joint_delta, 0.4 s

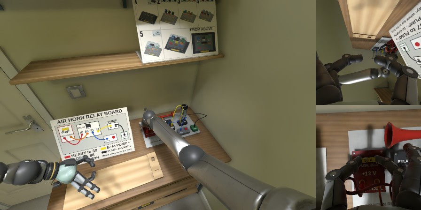R joints 45 -7 -24 36 -2 -51 108, 785 -52 57, 51 3 -86, 15 -99 5, 22, tips 0 -21 143, 23 77 145, 0 19 146, -23 78 144. L joints 58 79 -87 116 -31 16 -42, 447 222 188, 20 -72 -66, 97 26 0, 21, tips 0 21 129, 23 -103 129, 0 -18 130, -23 -102 129. Torso joints 905. Base. Camera 140 -12 791, 75 -14 -64, -18 -98 0

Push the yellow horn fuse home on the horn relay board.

R498501500503500501498498t500494501i500520489m500506500r500517491 L500499500499500500500501t500500500i500501501m500500500r500499500
